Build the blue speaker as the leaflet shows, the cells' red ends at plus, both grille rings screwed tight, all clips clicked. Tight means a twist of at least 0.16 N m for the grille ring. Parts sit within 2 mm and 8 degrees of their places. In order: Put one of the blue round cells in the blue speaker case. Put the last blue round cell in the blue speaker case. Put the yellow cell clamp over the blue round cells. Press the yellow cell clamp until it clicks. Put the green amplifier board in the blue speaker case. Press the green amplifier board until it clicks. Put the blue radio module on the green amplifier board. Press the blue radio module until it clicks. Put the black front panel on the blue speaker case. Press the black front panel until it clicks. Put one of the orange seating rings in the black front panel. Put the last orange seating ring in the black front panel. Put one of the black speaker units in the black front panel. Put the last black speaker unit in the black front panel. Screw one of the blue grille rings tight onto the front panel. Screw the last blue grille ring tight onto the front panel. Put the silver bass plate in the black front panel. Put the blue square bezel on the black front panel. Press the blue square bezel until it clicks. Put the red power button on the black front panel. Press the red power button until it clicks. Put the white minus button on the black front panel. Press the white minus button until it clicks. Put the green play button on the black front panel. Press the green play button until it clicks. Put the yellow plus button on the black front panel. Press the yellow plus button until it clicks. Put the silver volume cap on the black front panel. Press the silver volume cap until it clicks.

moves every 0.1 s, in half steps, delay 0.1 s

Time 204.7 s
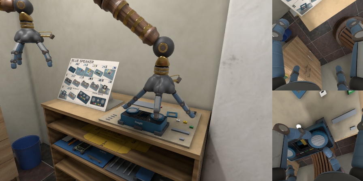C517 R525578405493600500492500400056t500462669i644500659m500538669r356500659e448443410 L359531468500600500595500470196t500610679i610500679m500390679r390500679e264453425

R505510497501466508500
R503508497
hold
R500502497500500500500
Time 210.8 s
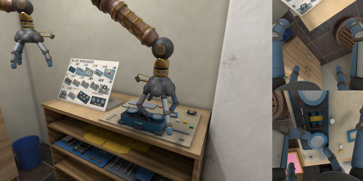C517 R525578405499600508598500521053t500464667i642500661m500536667r360500663e445444411 L359531468500600500595500470196t500610679i610500679m500390679r390500679e264453425

R514470511499466502500i504500496m500489495
R522476521497444500500m500491498
R530486530497428497500
R536492535497422497500m500497500
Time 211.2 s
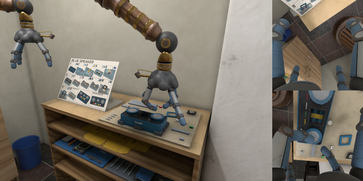C517 R529573410496600505582500558030t500475663i642500661m500525663r354500658e446443411 L359531468500600500595500470196t500610679i610500679m500390679r390500679e264453425

R541498539498422499500t500502500
R547502541500424497500t500500497i503500497m500492496r501500501
R554506545500426497500t500501500i504500496m500499500r500500499
R564510548498428496500i505500496
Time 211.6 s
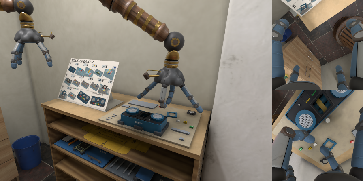C517 R538573418496600502541500591025t500476661i641500662m500521661r354500658e451447411 L359531468500600500595500470196t500610679i610500679m500390679r390500679e264453425

R573516550501430496500
R580520551503432497500r497500497
R583524547503434497500r497500497e579544492
R585530542504436495500r497500497e580548488
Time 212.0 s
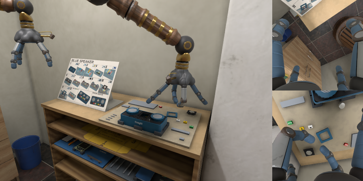C517 R557577431497600499481501598026t500477663i644500659m500523662r359500662e469457411 L359531468500600500595500470196t500610679i610500679m500390679r390500679e264453425

R571536533504446495500e568548486
R547540518503464497500r497500497
R525532508503482497500i502500498r497500497
R507514501r497500498
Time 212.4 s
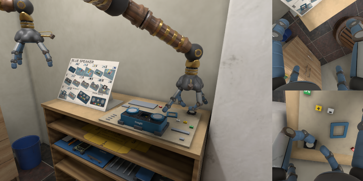C517 R569586436499600499452501588026t500477663i644500659m500523662r361500664e481466408 L360531468500600500595500470196t500610679i610500679m500390679r390500679e264453425

hold
Ri503500497r495500496
Rr494500495
hold
